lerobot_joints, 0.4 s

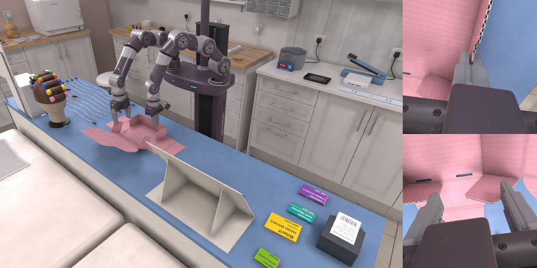R joints -8 48 17 68 -1 46 -81, 561 -122 91, 3 -1 -100, 100 0 3, 79. L joints -24 41 18 91 0 29 -67, 449 20 56, 0 0 -100, -100 1 0, 4. Torso joints 705. Base. Camera 1353 941 860, -68 -46 -57, -57 82 2
{"right_j1.pos": -8.0, "right_j2.pos": 47.7, "right_j3.pos": 17.1, "right_j4.pos": 67.8, "right_j5.pos": -1.2, "right_j6.pos": 45.8, "right_j7.pos": -81.1, "right_grip.pos": 84, "left_j1.pos": -23.6, "left_j2.pos": 41.4, "left_j3.pos": 18.3, "left_j4.pos": 90.7, "left_j5.pos": 0.0, "left_j6.pos": 29.4, "left_j7.pos": -67.2, "left_grip.pos": 4, "t1.pos": 705.2, "forward.pos": 0.0, "left.pos": 0.0, "turn_left.pos": 0.0}

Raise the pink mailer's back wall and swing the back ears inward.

{"right_j1.pos": -8.3, "right_j2.pos": 44.5, "right_j3.pos": 20.6, "right_j4.pos": 73.8, "right_j5.pos": -0.3, "right_j6.pos": 43.0, "right_j7.pos": -80.8, "right_grip.pos": 81, "left_j1.pos": -23.5, "left_j2.pos": 42.4, "left_j3.pos": 18.4, "left_j4.pos": 89.9, "left_j5.pos": -0.3, "left_j6.pos": 29.0, "left_j7.pos": -65.9, "left_grip.pos": 0, "t1.pos": 703.7, "forward.pos": 0.0, "left.pos": 0.2, "turn_left.pos": 0.0}
